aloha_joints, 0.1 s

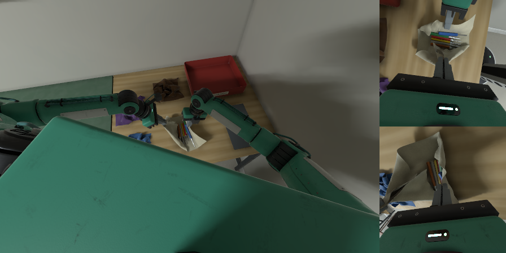R joints 44 2 -72 80 54 -83 38, 476 143 85, -13 23 -96, 48 -84 -27, 2. L joints 20 69 -54 126 59 -49 -9, 415 254 150, 24 -43 -87, -87 -49 0, 2. Torso joints 788. Base. Head 18 62. Camera 116 23 779, 44 14 -88, 31 -95 0
[0.348, 1.209, -0.940, 2.204, 1.026, -0.849, -0.162, 0.02, 0.762, 0.039, -1.256, 1.392, 0.938, -1.455, 0.670, 0.02, 0.788, 0.000, 0.000, 0.000, 0.315, 1.082]

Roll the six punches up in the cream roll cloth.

[0.348, 1.210, -0.940, 2.205, 1.026, -0.850, -0.162, 0.01, 0.745, 0.037, -1.244, 1.388, 0.950, -1.426, 0.653, 0.01, 0.788, 0.000, 0.000, 0.000, 0.313, 1.083]
